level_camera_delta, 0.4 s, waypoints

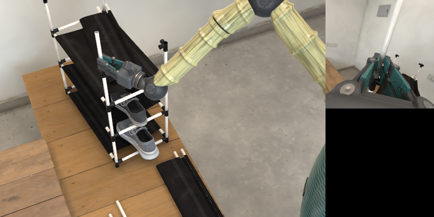R -245 1195 1299, -84 -4 55, 55 -1 84, 13. Camera 1872, -2 75 67, 100 2 0

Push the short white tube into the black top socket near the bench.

R501497499501497500487
